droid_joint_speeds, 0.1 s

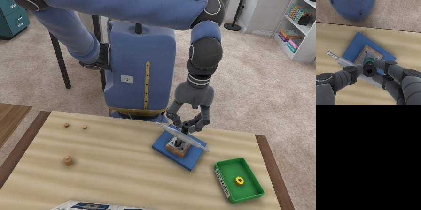R joints 138 4 -97 96 -80 48 96, 573 192 135, -1 0 -100, 4 100 0, 17, tips 0 -21 176, 15 20 178, -15 19 178. Torso joints 226. Camera 1000 58 625, -72 6 -69, 0 100 8

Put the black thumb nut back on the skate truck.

[-0.11, -0.01, 0.15, -0.01, -0.22, -0.10, 1.53, 0.98, 0.000, 0.000, 0.000, 0.000, 0.000, 0.000, 0.000, 0.000, 0.000, 0.004]
